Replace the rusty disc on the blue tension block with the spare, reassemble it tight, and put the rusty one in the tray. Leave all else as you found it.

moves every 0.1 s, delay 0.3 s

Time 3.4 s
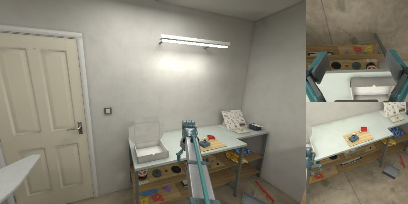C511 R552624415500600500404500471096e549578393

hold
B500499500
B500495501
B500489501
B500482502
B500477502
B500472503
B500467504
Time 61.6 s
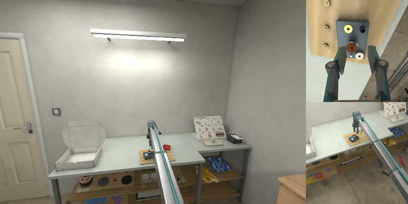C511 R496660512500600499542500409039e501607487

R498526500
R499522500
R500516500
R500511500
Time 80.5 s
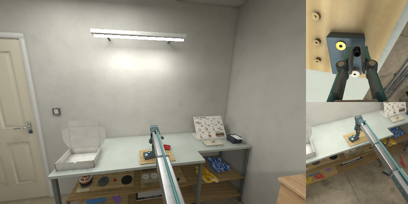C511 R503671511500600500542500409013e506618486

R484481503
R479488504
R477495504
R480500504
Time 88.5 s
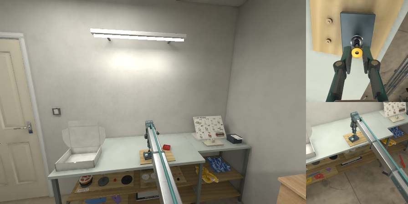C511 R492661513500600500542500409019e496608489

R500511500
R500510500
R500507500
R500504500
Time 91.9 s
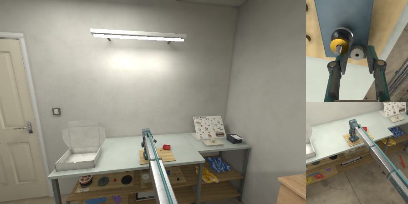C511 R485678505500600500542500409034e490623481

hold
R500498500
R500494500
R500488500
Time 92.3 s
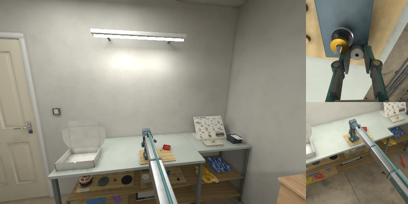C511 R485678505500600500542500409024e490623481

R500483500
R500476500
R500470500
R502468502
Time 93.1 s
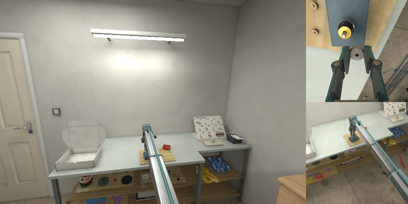C511 R485665505500600500542500409024e490613481

R513498515
R511501513
R508502510501500500500
R505502506
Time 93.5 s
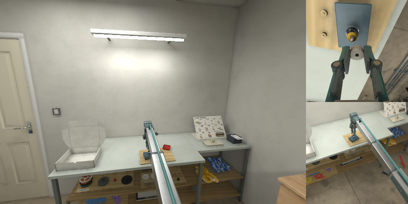C511 R489660509500600499542500409024e493607485

hold
hold
hold
R499501500
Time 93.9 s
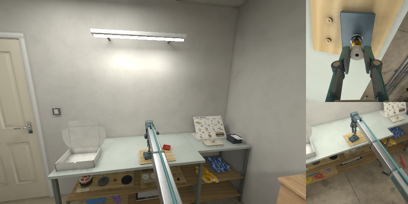C511 R491661513500600500542500409024e496608488

R499504500
R499506500
R500508500
R500508500
R500507500
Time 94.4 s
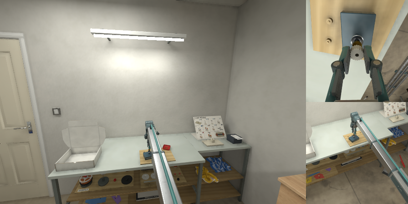C511 R491662513500600500542500409024e496608488

R500505500
R500503500500504500500
R500501500500522500500
R500502500500542500500
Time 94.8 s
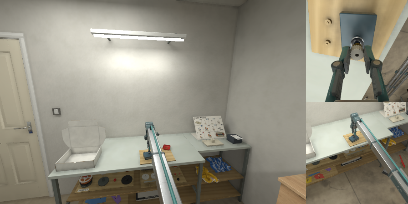C511 R491664513500600500542500409024e496611488

R500502500500557500500
R500502500500563500500
R500502500500565500500
R500502500500565500500
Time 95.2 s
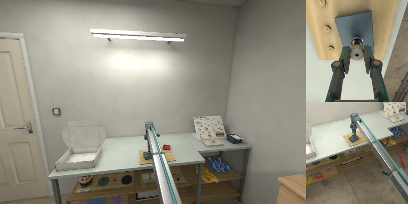C511 R491665513500600500513500401024e496611488

R500502500500565500500
R500502500500565500500
R500502500500565500500
R500502500500565500500
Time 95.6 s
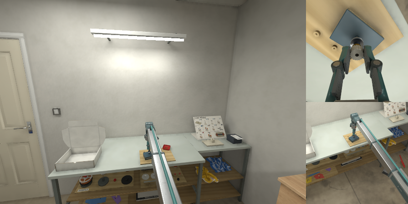C511 R491665513500600500440500420024e496611488

R500502500500565500500
R500502500500565500500
R500502500500565500500
R500502500500565500500
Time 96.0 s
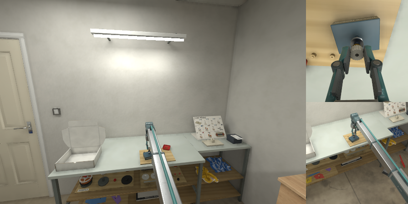C511 R491665513500600500401500484024e496611488

R500502500500566500500
R500502500500566500500
R500502500500565500500
R500502500500565500500
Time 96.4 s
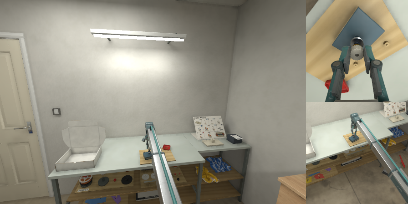C511 R491665513500600500419500558024e496611488

R500502500500565500500
R500502500500565500500
R500502500500565500500
R500502500500565500500
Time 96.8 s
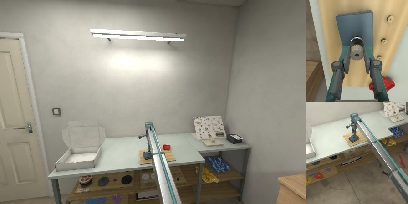C511 R491665513500600500483500599024e496611488

R500502500500565500500
R500502500500563500500
R500502500500549500500
R500502500500533500510
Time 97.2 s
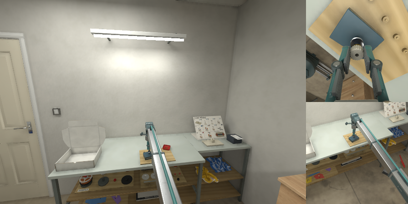C511 R491665513500600500557500582024e496611489

R500502500500517500500
hold
hold
R500500500
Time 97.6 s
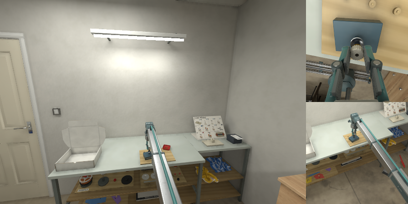C511 R491665513500600500591500541024e496611488

hold
hold
hold
R500500500500477500500
R500500500500454500500
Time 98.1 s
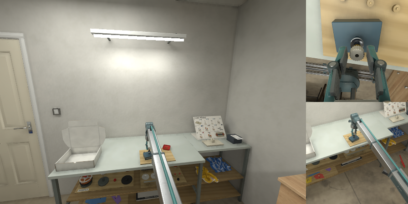C511 R491665513500600500593500537034e496611488

R500500500500438500500
R500500500500433500500
R500500500500432500500
R500500500500432500500
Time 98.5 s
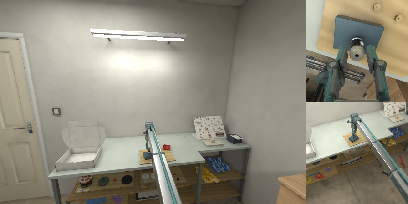C511 R491665513500600500576500565034e496611488

R500500500500432500500
R500499500500431500500
R500499500500431500500
R500500500500431500500
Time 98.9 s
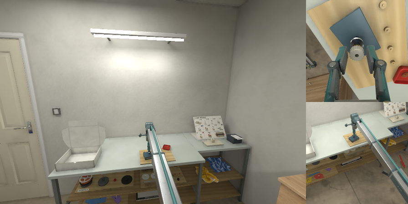C511 R491665513500600500506500600034e496611488

R500500500500432500500
R500500500500432500500
R500500500500432500500
R500500500500432500500
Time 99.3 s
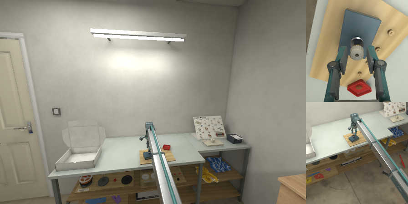C511 R491665513500600500431500572034e496611488

R500500500500431500500
R500500500500431500500
R500500500500431500500
R500500500500432500500
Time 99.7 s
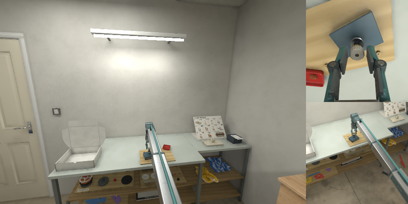C511 R491665513500600500400500499034e496611488

R500500500500432500500
R500500500500432500500
R500500500500431500500
R499500500500431500500
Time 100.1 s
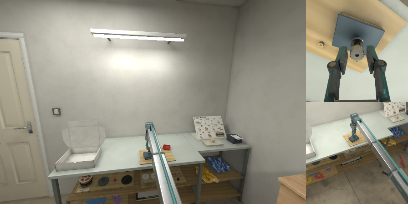C511 R492665513500600500432500426034e496611488

R499500500500432500500
R500500500500432500500
R500500500500432500500
R500499500500431500500
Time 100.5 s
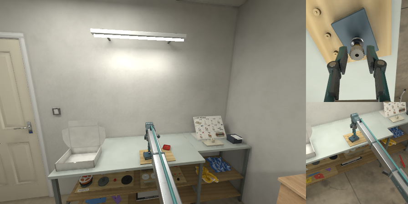C511 R491665513500600500508500400034e496611488

R500499500500431500500
R500500500500434500500
R500500500500449500500
R500500500500466500465
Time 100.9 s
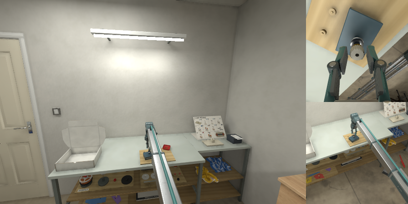C511 R491665513500600500578500437034e496611488

R500500500500481500500
R500500500500490500500
hold
hold
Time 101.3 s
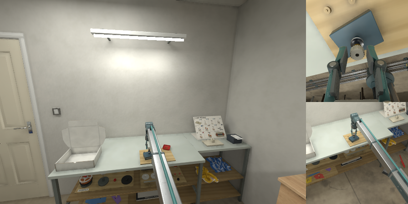C511 R491665513500600500600500490031e495611488

hold
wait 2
R500500500500523500500
R500500500500546500500
R500500500500563500500
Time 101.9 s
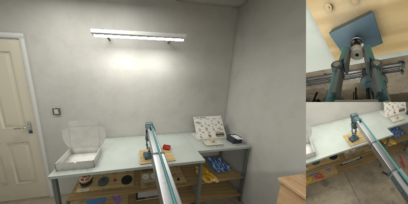C511 R491665513500600500600500496024e495611488

R500500500500567500500
R500500500500568500500
R500500500500568500500
R500500500500569500500
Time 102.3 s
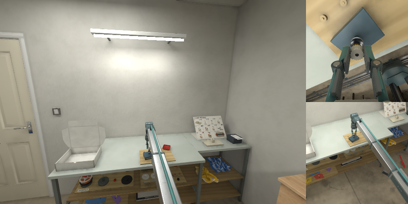C511 R491665513500600500590500456024e495611488

R500500500500569500500
R500500500500569500500
R500500500500569500500
R500500500500569500500
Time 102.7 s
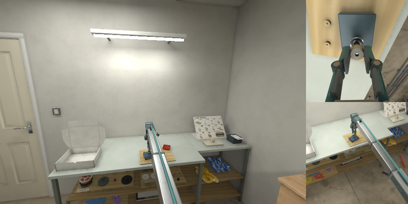C511 R491665513500600500529500404024e496611488

R500500500500569500500
R500500500500569500500
R500500500500569500500
R500500500500569500500
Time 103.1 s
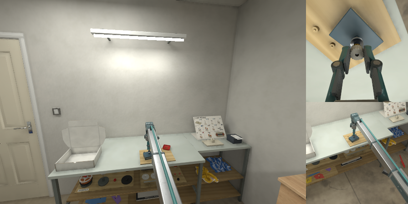C511 R491665513500600500449500414024e496611488

R500500500500568500500
R500500500500568500500
R500500500500569500500
R500500500500569500500
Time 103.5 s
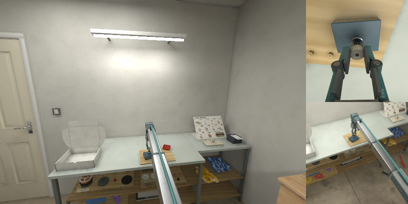C511 R491665513500600500402500479024e496611488

R500500500500569500500
R500500500500569500500
R500500500500569500500
R500500500500569500500
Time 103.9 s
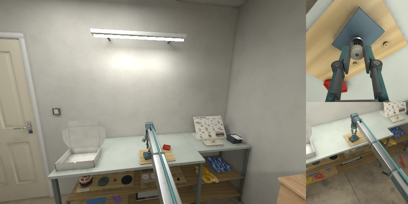C511 R491665513500600500418500557024e496611488

R500500500500569500500
R500500500500569501500
R500500500500569501500
R500500500500568501500
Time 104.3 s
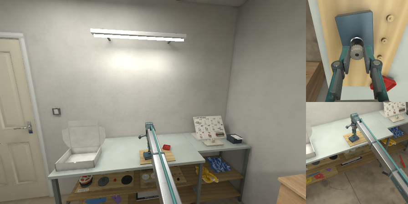C511 R491665513500600500486500599024e495611488

R500500500500566500500
R500500500500552500500
R500500500500534500510
R500500500500517500500
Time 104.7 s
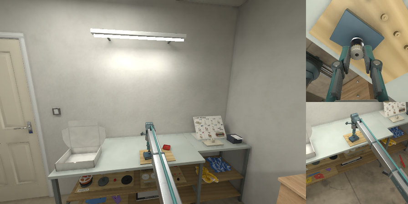C511 R491665513500600500563500578024e496611488

hold
hold
hold
hold
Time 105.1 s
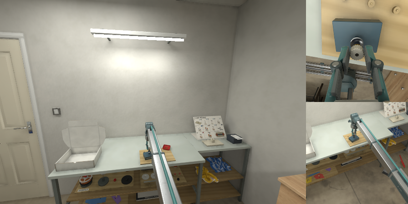C511 R492665513500600500592500539032e496611488

R500500500500478500500
R500500500500455500500
R500500500500438500500
R500500500500433500500
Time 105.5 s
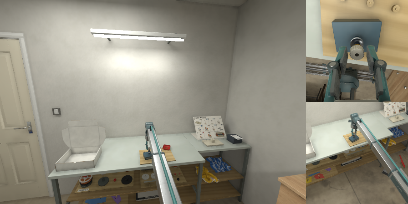C511 R492665513500600500592500538034e496611488

R500500500500432500500
R500500500500431500500
R500500500500431500500
R500500500500431500500
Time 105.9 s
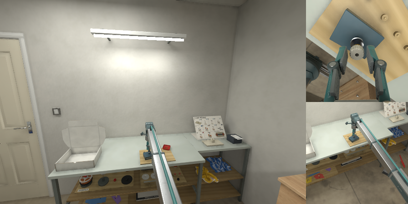C511 R491665513500600500545500589034e496611488

R500500500500432500500
R500500500500432500500
R500500500500432500500
R500500500500431500500
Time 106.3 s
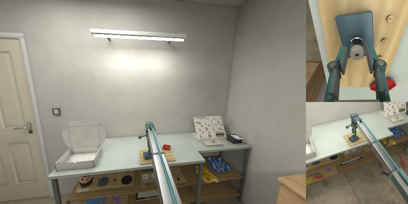C511 R491665513500600500465500594034e496611488

R500500500500431500500
R500500500500432500500
R499500500500432500500
R499500500500432500500
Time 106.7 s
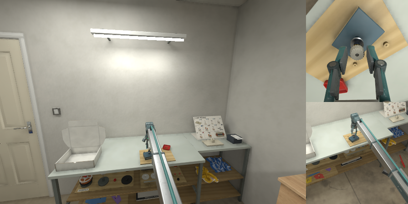C511 R492665513499600500408500539034e496611488

R500500500501431500500
R500500500501431500500
R500500500500431500500
R500500500500432500500
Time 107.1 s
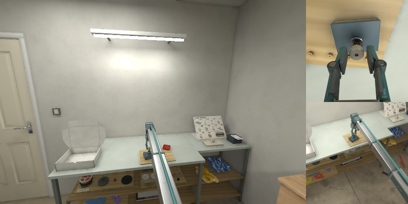C511 R491665513500600500409499460034e496611488

R500500500500432500500
R500500500500432500500
R500500500500431500500
R500500500500431500500
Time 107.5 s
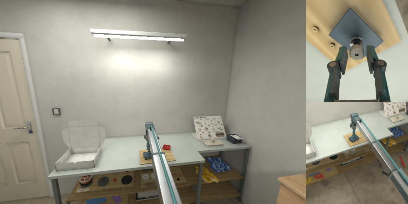C511 R491665513500600500467500406034e496611488

R500500500501432500500
R500500500501432500500
R500500500500432500500
R500500500500434500500
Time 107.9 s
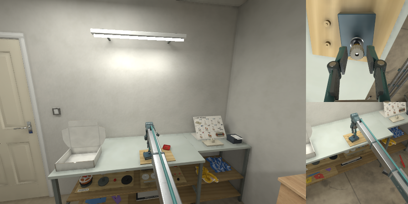C511 R491665513500600500547500412034e496611488

R500500500500448500500
R500500500500465500465
R500500500500481500500
R500501500500491500500
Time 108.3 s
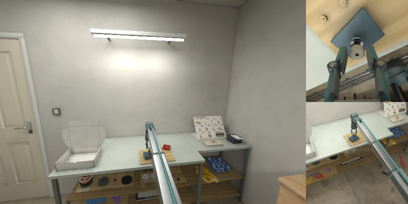C511 R491665513500600500596500472034e496611488

R500500500500496500500
hold
hold
hold
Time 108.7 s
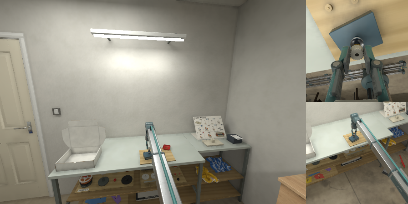C511 R491665513500600500600500495024e496611488

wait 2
R500501500500523500500
R500501500500546500500
R500501500500563500500
R500501500500567500500
R500501500500568500500
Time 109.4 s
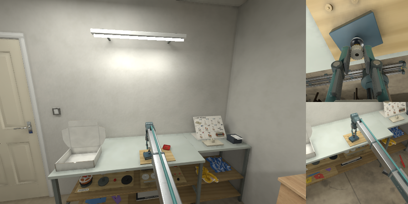C511 R491665513500600500600500490024e496611488

R500501500500569500500
R500501500500569500500
R500501500500569500500
R500501500500569500500
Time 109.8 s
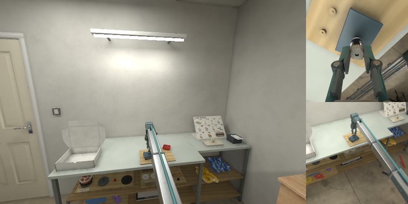C511 R491665513500600500565500424024e496611488

R500501500500569500500
R500501500500569500500
R500501500500569500500
R500501500500569500500
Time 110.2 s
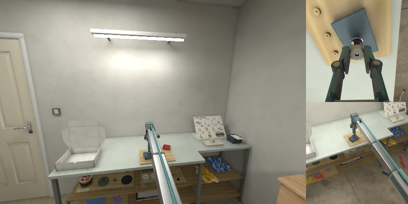C511 R491665513500600500488500401024e496611488

R500501500500568500500
R500501500500568500500
R500501500500569500500
R500501500500569500500
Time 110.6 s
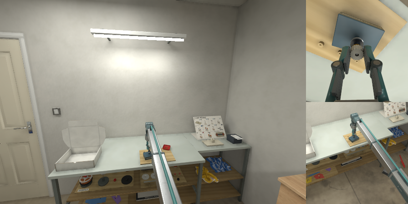C511 R491665513500600500419500441024e496611488

R500501500500569500500
R500501500500569500500
R500501500500569500500
R499501500500569500500
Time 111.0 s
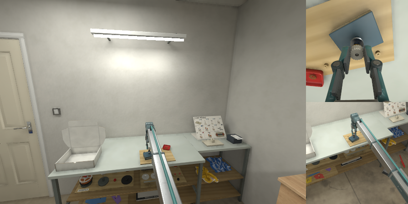C511 R491665513500600500402500519024e496611488

R499501500500569500500
R499501500500569500500
R500501500500568500500
R500501500500568500500
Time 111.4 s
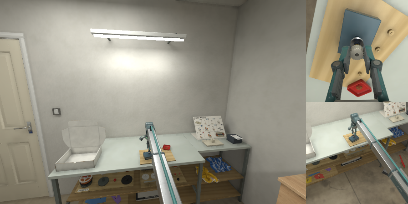C511 R491665513500600500447500585024e496611488

R500501500500569500500
R500501500500569501500
R500501500500566501500
R499501500500552501500
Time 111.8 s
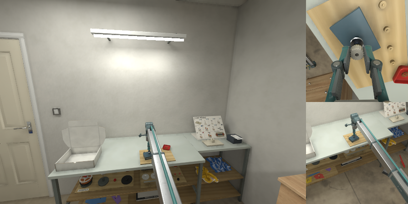C511 R491665513500600500526500597024e495611488

R499500500500534500510
R499500500499518500500
hold
hold
